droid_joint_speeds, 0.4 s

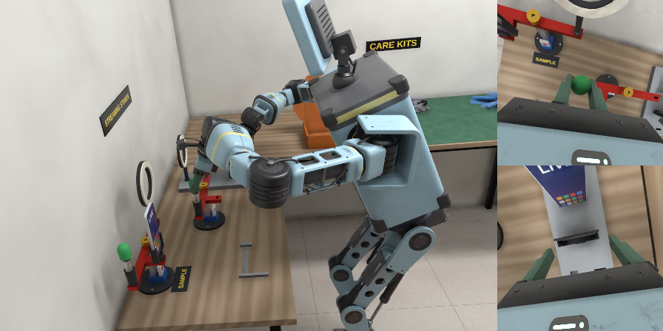R joints 79 66 -69 123 -127 74 -123, 485 -315 893, 43 0 -90, 0 -100 0, 104. L joints 118 34 -87 102 -110 85 -111, 579 138 1049, 46 -1 -89, 0 -100 1, 30. Torso joints 440. Base. Camera 342 1261 1703, 5 -88 -47, -100 -1 -9

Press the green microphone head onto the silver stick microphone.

[0.00, -0.01, 0.00, -0.01, 0.00, 0.00, -0.01, 0.05, -0.04, 0.00, -0.02, 0.00, -0.04, -0.04, 0.01, 1.00, 0.000, 0.000, 0.000, 0.000]
